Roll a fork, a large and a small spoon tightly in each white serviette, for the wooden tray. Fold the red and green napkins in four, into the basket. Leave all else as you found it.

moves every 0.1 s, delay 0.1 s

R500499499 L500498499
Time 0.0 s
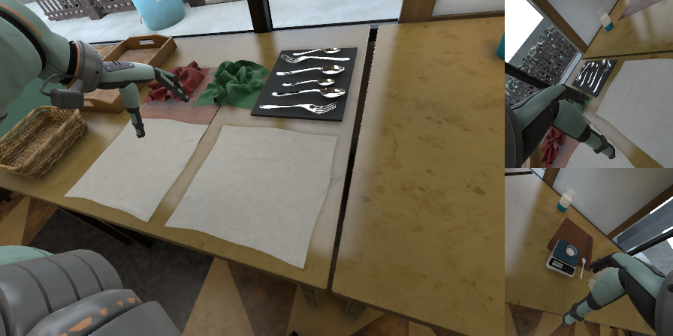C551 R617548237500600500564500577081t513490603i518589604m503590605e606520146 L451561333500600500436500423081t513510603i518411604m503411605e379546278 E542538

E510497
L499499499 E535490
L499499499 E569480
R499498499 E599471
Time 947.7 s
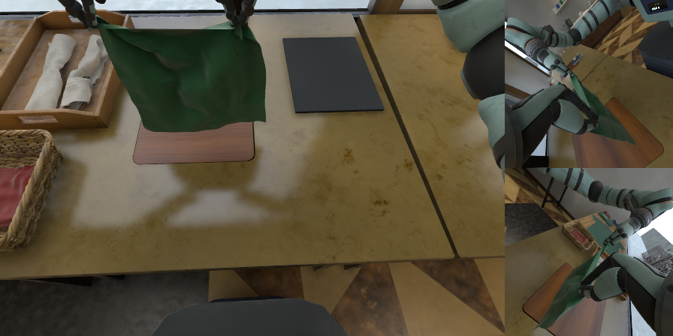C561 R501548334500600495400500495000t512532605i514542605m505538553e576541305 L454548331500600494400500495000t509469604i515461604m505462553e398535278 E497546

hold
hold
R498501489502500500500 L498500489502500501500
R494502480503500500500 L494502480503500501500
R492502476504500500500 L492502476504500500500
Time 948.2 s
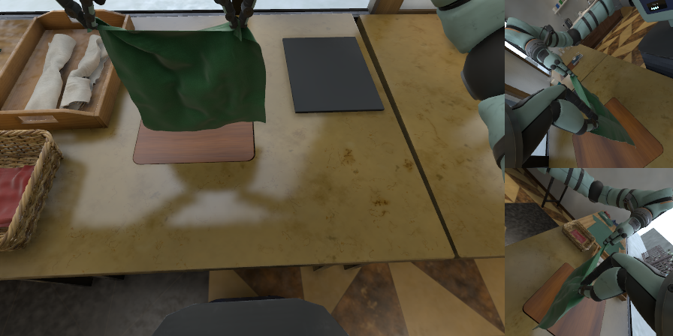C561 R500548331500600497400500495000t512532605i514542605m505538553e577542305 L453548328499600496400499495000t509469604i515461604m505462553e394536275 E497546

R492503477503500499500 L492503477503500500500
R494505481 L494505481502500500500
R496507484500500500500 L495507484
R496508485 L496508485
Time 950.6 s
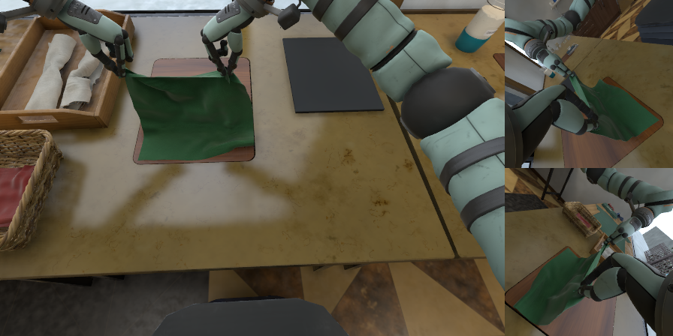C561 R494581348501600495400501494000t512532605i514542605m505538553e565558305 L447581345500600494400500495000t509470604i515462604m505462553e402553282 E497546

R500514516 L501514515
R500514516 L500514515
R501513514 L500513514
R501507507 L500508508
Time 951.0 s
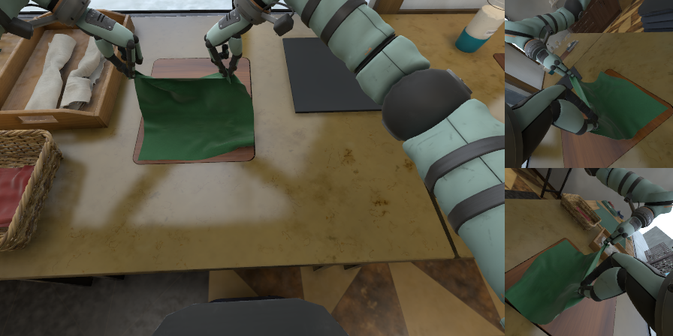C561 R493588356501600495400501494000t512532605i514542605m505538553e558557304 L446588353500600494400500495000t509470604i515462604m505462553e410555287 E497546

hold
R501498498
L501497498
hold
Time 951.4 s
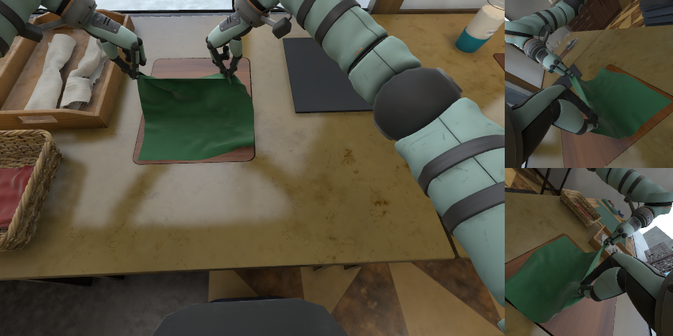C561 R493589357501600495400501494000t512532605i514542605m505538553e557557304 L446589354500600495400499495000t509470604i515462604m505462553e410555287 E497546

hold
hold
hold
R501494502502500501500 L501494502503500500500
R501490505505500501500 L501490506505500500500
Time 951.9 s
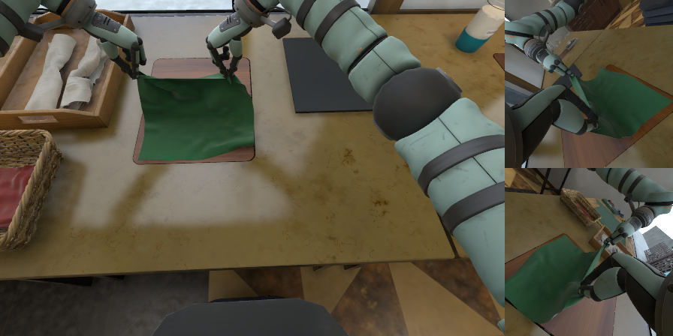C561 R493588358501600496400501495000t512532605i514542605m505538553e557557304 L446589355500600497400500495000t509470604i515462604m505462553e410555287 E497546

R501489506506500501500 L500489507506500500500
R501490507506500501500 L501490507507500500500
R501490507506500501500 L501490507507499500500
R500490506506500501500 L500490507506500500500
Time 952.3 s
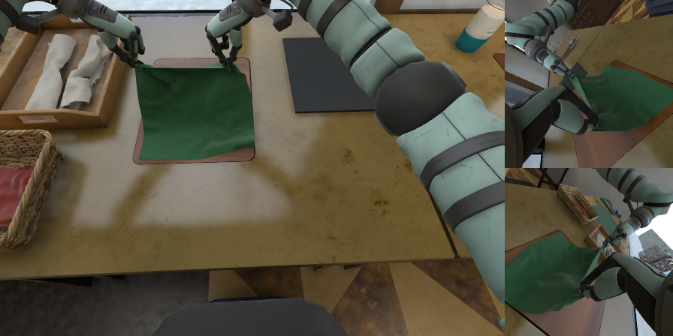C561 R493585362500600505400500495000t512532605i514542605m505538553e557555305 L446585359500600506400500494000t509470604i515462604m505462553e410553287 E497546

R500492507506500501500 L500492507506500500500
R501495508506500500500 L501495508506500500500
R501496508506500500500 L501496508505500501500
R501496508506500500500 L500496508505500501500
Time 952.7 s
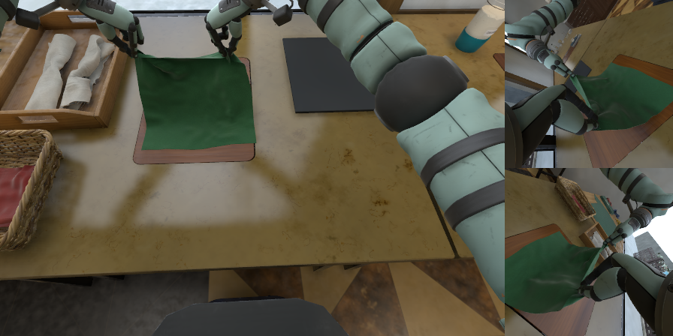C561 R493583366499599514400500494000t512532605i514542605m505538553e556553305 L446583364499599514400500495000t509470604i515462604m505462553e412553288 E497546

R501496507506500500500 L501496508506500500500
R501496506505500501500 L501496507506500500500
R501497503503500501500 L500497504
hold
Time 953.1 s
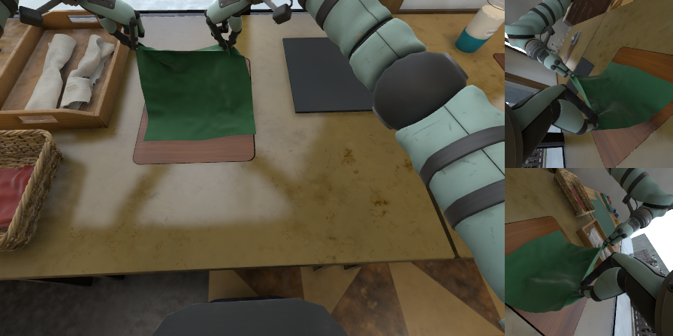C561 R492582370498598520400499494000t512532605i514542605m505538553e555552305 L446582368499598521400500495000t509470604i515462604m505462553e413552289 E497546

L501498498
hold
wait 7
R502502498 L501503499
R502507499 L502508500
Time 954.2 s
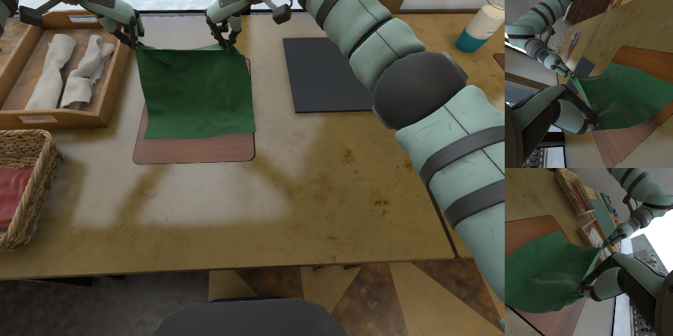C561 R492582370498598521400499494000t512532605i514542605m505538553e555552305 L446582368499598521400500495000t509470604i515462604m505462553e413553289 E497546

R502510501501500499500 L503509501501500500500
R503510501 L502509501
R503509500501501500500 L502509501501500501500
R502508499501501500500 L502508500
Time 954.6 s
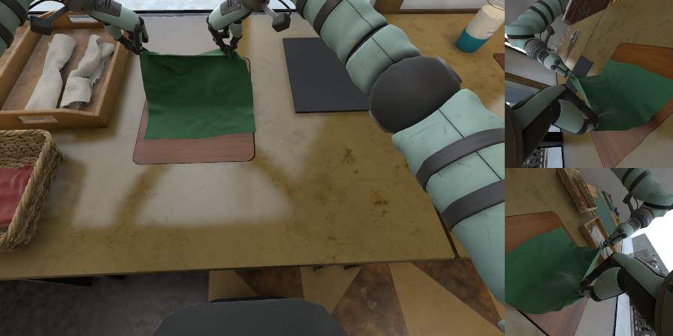C561 R493587371499598521400500494000t512532605i514542605m505538553e555555304 L446587369499598522400500495000t509470604i515462604m505462553e415555289 E497546

R502506496500500500500 L502506496500500500500
R502504492498500500500 L502504492498499500500
R502503490497500500500 L502503491497499500500
R503503490497500500500 L502503491497500500500
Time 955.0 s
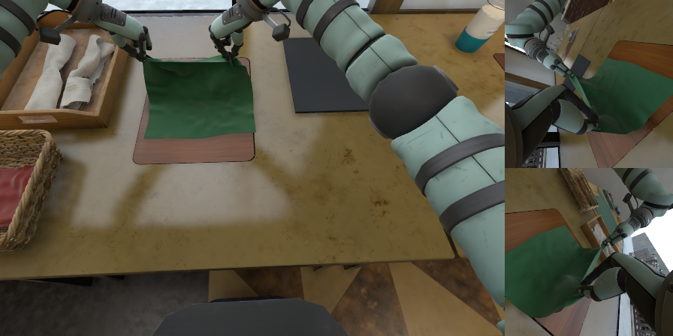C561 R493590370499598520400500495000t512532605i514542605m505538553e556557304 L447590367499598520400500494000t509470604i515462604m505462553e413557288 E497546

R503503490497500500500 L502504491497501500500
R503504491497500500500 L502504490497501500500
R502505490496500500500 L502504489497500500500
R502506488496500500500 L502505488496500500500
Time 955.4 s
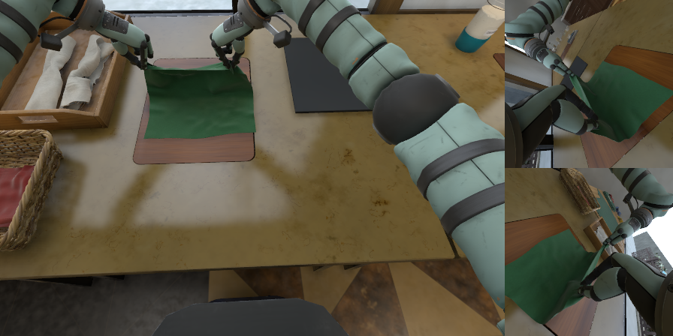C561 R494593366500599515400500495000t512532605i514542605m505538553e559560304 L447593364499599515400500495000t509470604i515462604m505462553e411559287 E497546

R502506488496500500500 L501507487496500500500
R502506488496500500500 L502506487496500500500
R502506488496500500500 L502506487496500499500
R503507488497500500500 L502507487496500499500
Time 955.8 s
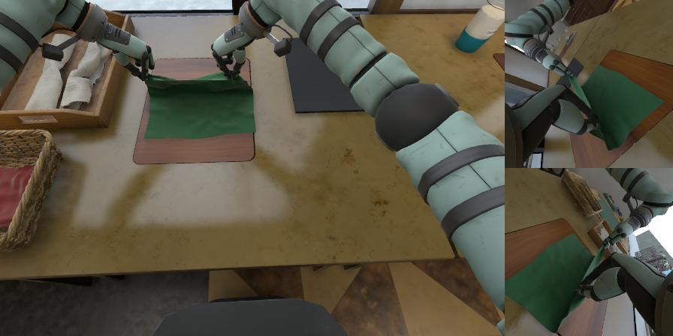C561 R494596361500600509400500495000t512532605i514542605m505538553e561563303 L448596358499600509400500495000t509470604i515462604m505462553e409561285 E497546

R503508489497500500500 L502507487
R502509489 L502508488498500500500
R502508489499499500500 L502508488
R503509490498499500500 L502509488498500500500
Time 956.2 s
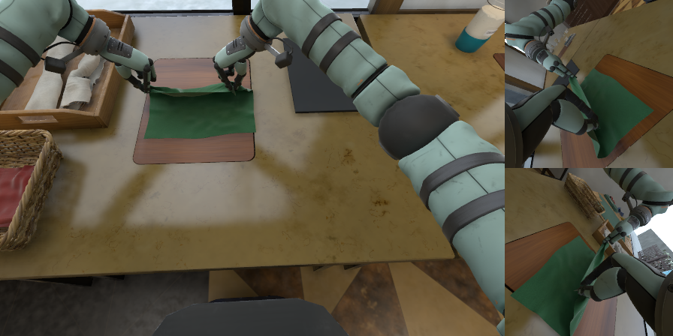C561 R495601357500600506400500495000t512532605i514542605m505538553e564568302 L449601353500600506400500495000t509470604i515462604m505462553e406565282 E497546

R502509490498500500500 L502509488
R502509490 L502509489499500500500
R502507490499500500500 L501507490498500500500
R501506491498500500500 L501506491
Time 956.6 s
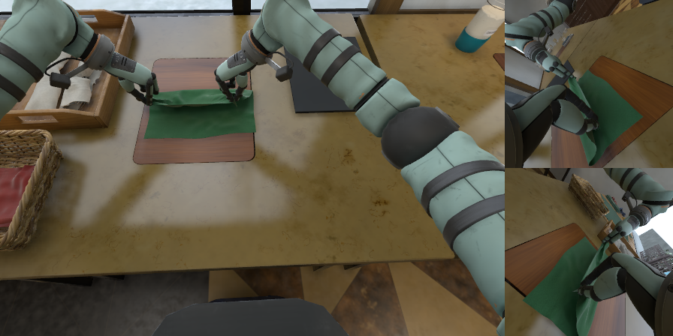C561 R496605353500600504400500495000t512532605i514542605m505538553e566571301 L449605349500600504400500494000t509470604i515462604m505462553e404567279 E497546

R501506492498500500500 L501506492498500500500
R501506492498500500500 L501506492
R502506492 L501506492499500500500
R502506492499500500500 L501505492499500500500e499501499
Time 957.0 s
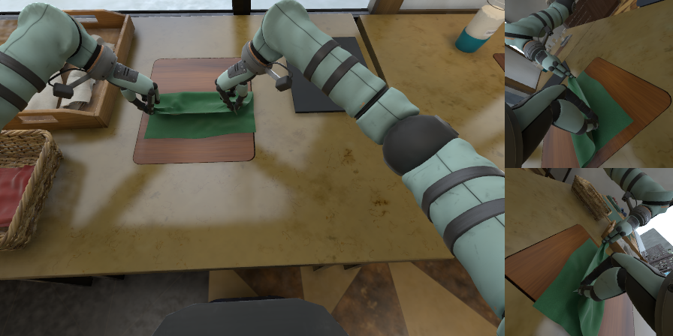C561 R496609350500600501400500495000t512532605i514542605m505538553e568574300 L449609346500600501400500494000t509470604i515462604m505462553e402569277 E497546

R501503495 L501503494499500500500
hold
hold
hold
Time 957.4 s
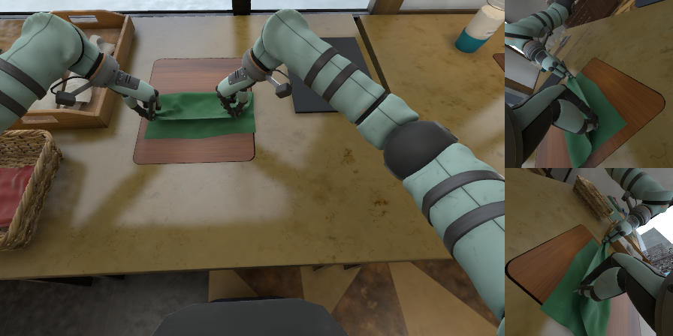C561 R496610349500600500400500495000t512532605i514542605m505538553e568575299 L449610344500600500400500494000t509470604i515462604m505462553e402569277 E497546

hold
hold
R501498499
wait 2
R501500497 L502500496
R502502494 L503501494
R503502493 L503501493
R504502493 L503502492
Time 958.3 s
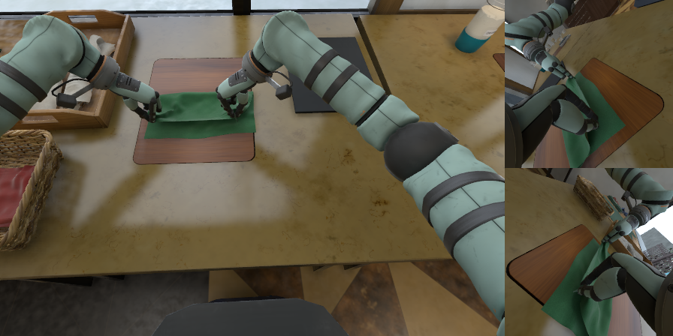C561 R496611347500600500400500495000t512532605i514542605m505538553e570576299 L450611343500600500400500494000t509470604i515462604m505462553e401570276 E497546

R503502493 L503502492
R503503493 L503502493
R503502493500500501500 L503502492
R503501492 L503502491
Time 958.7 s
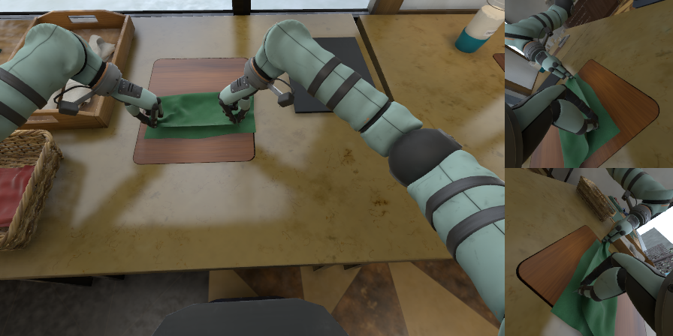C561 R497613345500600500400500495000t512532605i514542605m505538553e572578297 L451613340500600500400500494000t509470604i515462604m505462553e399571274 E497546

R503501491 L503502491
R503502491 L502501492
L501500494
L501499497
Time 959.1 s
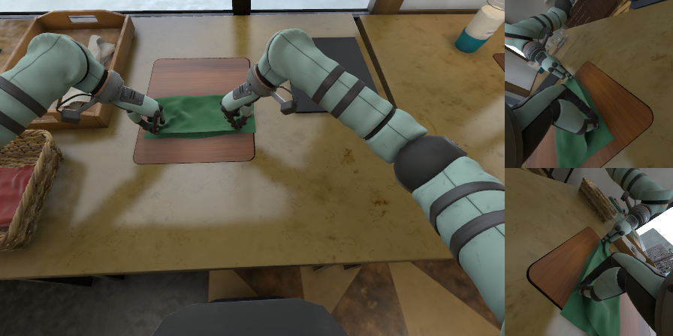C561 R498614342500600500400500495000t512532605i514542605m505538553e574580296 L452614337500600500400500494000t509470604i515462604m505462553e398572272 E497546

hold
hold
R501499498 Li503513494
R501499497t501508497i501493497m500499502 L501499498500501500500t504491497i501505497m500500502
R501499497t501496499i499507500m500498506 Lt504503499i499489501m500501506
